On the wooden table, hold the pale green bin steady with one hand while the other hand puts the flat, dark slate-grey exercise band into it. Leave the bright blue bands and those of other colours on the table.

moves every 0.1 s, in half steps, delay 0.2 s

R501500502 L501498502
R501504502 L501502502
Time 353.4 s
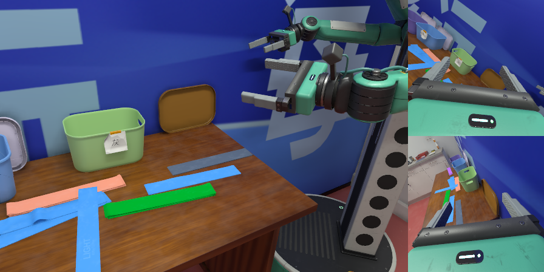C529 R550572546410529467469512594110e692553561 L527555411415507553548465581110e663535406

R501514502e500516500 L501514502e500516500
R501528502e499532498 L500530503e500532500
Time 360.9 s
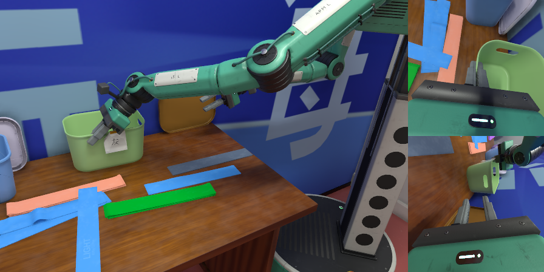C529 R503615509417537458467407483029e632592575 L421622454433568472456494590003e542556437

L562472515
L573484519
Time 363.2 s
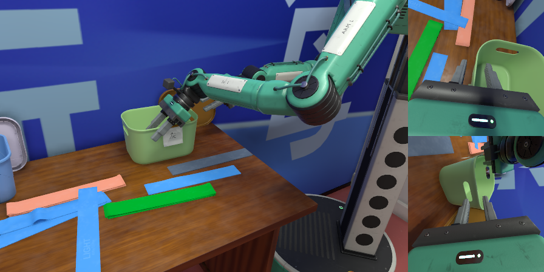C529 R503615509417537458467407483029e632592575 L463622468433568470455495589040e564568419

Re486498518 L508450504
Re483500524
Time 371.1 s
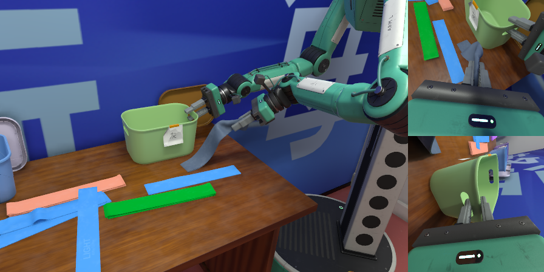C529 R490622502418538457466408482021e615588572 L525612475424565507510500600010e590551384

L459406474501502502500
L459406474
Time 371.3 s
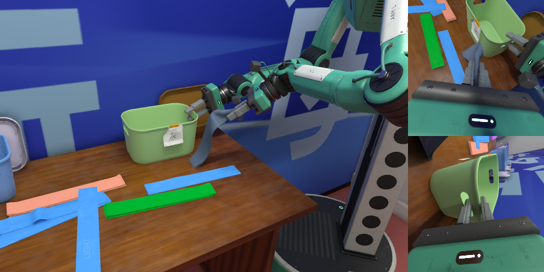C529 R490622502418538457466408482021e615588572 L521604473424565508510500599010e588547382

L459408474498504501500
L459408474
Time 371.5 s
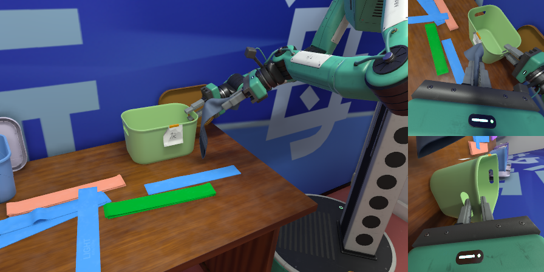C529 R490622502418538457466408482021e615588572 L515591469424565509511500599010e584535377

L458406472500502500500
L457406475
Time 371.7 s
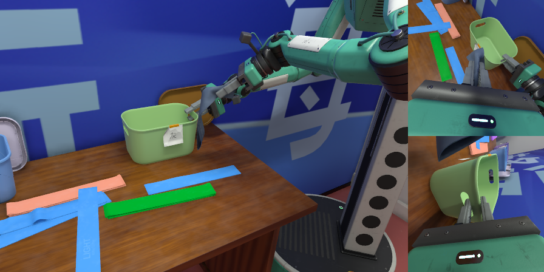C529 R490622502418538457466408482021e615588572 L511584466424564509512500599010e583531375

L452412484501502502500
L446420502501504502500
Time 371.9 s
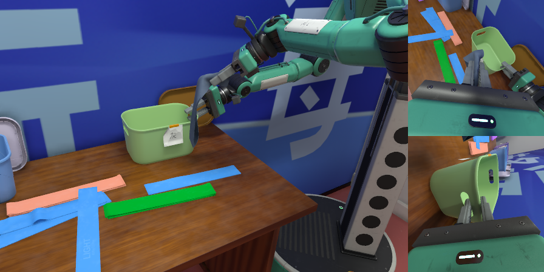C529 R490622502418538457466408482021e615588572 L507574463424565510513500599010e581523373

L438446534500504500500
L433476563498504501500
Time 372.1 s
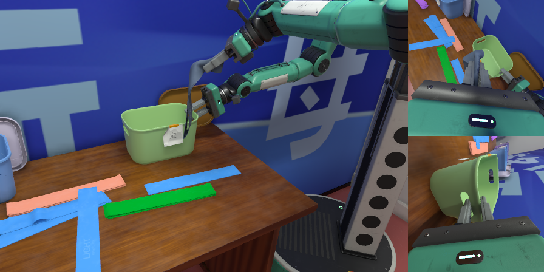C529 R490622502418538457466408482021e615588572 L500562461424564511514500599010e579517372

L432498579498504501500
L439504581500504500500
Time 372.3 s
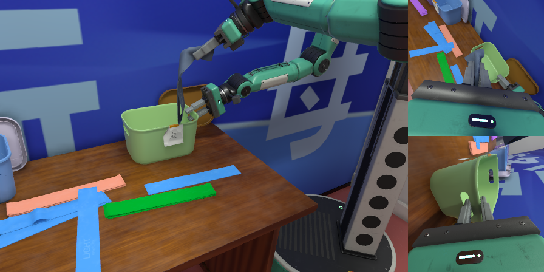C529 R491622502418538457466408482021e615588572 L494558464425565512516500599010e576520374

L453504570501504502500
L467502552
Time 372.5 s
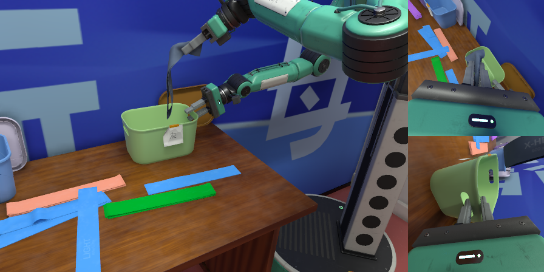C529 R490622502418538457466407482021e615588572 L484558475425565513517500598010e564535387

L484500528
hold
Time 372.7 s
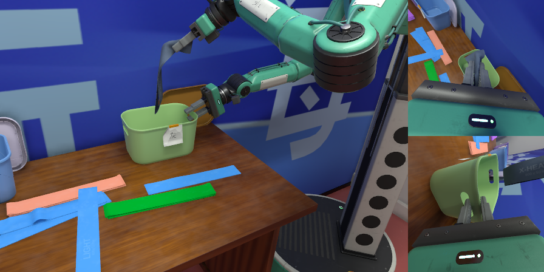C529 R490622502418538457466407482021e615588572 L480558481425565514518500598010e561537390

hold
hold
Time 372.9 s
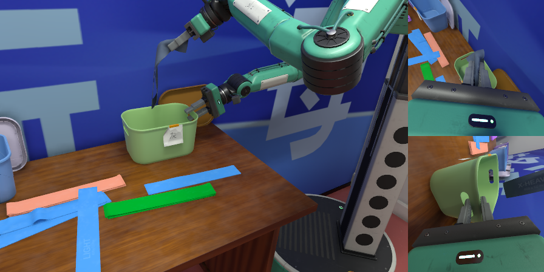C529 R490622502418538457466408482021e615588572 L478559484425564514519500598010e559539394

hold
L502498503
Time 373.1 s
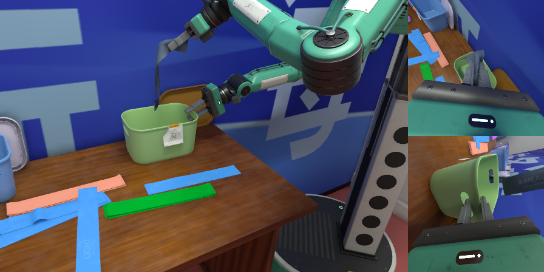C529 R490622502418538457466408482021e615588572 L478559484425564514519500598010e559539394

hold
hold
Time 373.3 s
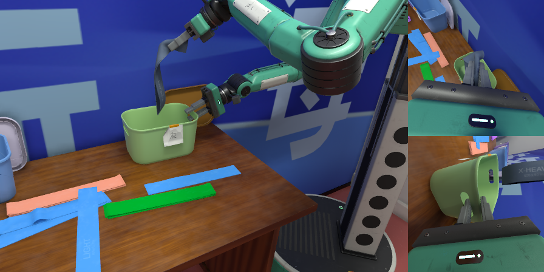C529 R490622502418538457466408482021e615588572 L478559484425564514519500598010e559539394

hold
hold
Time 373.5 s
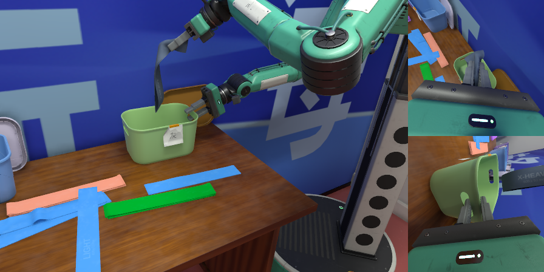C529 R490622502418538457466408482021e615588572 L478559484425564514519500598010e559540394

hold
hold
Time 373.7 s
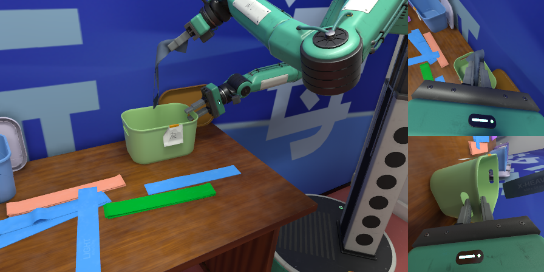C529 R490622502418538457466408482021e615588572 L478559484425564514519500598010e559540394

hold
hold
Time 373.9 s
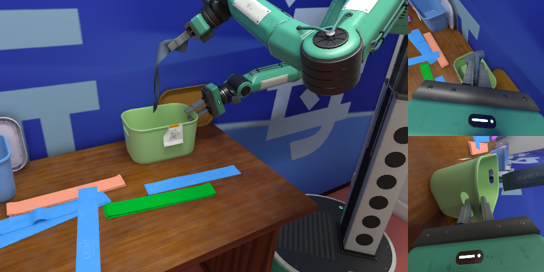C529 R490622502418538457466408482021e615588572 L478559484425564514519500598010e559540394

hold
hold
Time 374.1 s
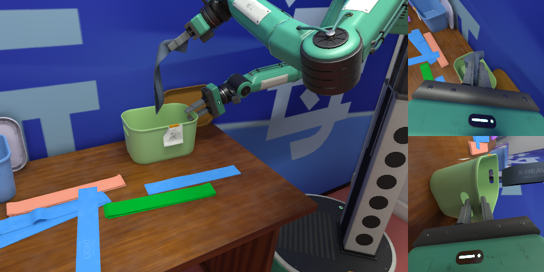C529 R490622502418538457466408482021e615588572 L478559484425564514519500598010e559540394

hold
hold
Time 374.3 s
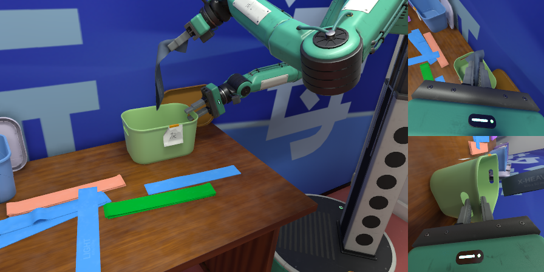C529 R490622502418538457466408482021e615588572 L478559484425564514519500598010e559540394

hold
hold
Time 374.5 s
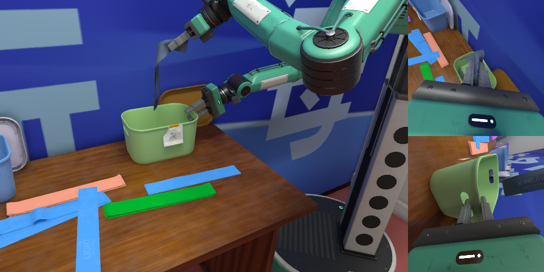C529 R490622502418538457466408482021e615588572 L478559484425564514519500598010e559540394

hold
hold
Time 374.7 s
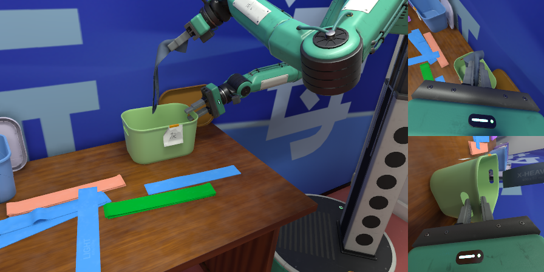C529 R490622502418538457466408482021e615588572 L478559484425564514519500598010e559540394

hold
hold
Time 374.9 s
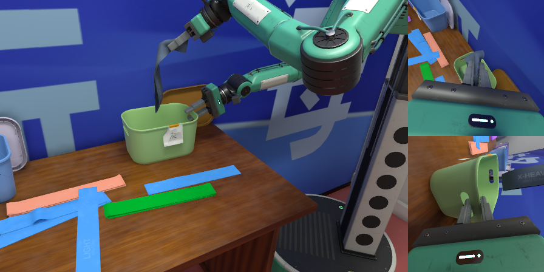C529 R490622502418538457466408482021e615588572 L478559484425564514519500598010e559540394

hold
hold
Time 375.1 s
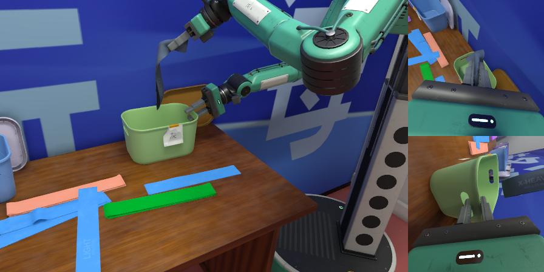C529 R490622502418538457466408482021e615588572 L478559484425564514519500598010e559540394

hold
hold
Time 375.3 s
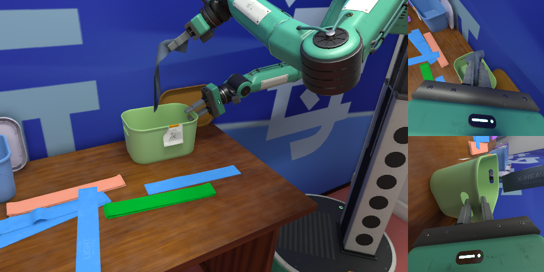C529 R490622502418538457466408482021e615588572 L478559484425564514519500598010e559540394

hold
hold
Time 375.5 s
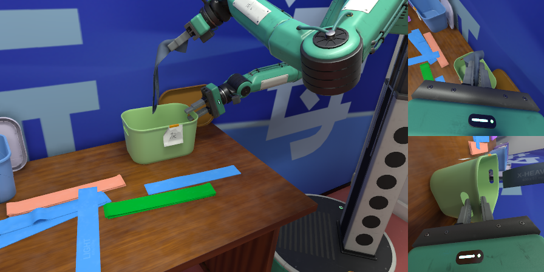C529 R490622502418538457466408482021e615588572 L478559484425564514519500598010e559540394

hold
hold
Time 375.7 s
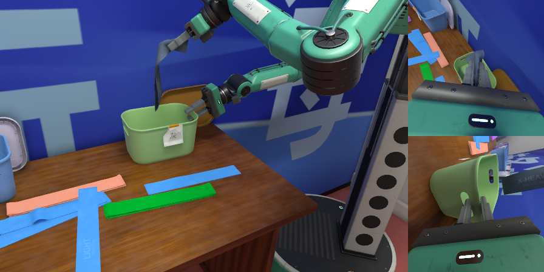C529 R490622502418538457466408482021e615588572 L478559484425564514519500598010e559540394

hold
hold
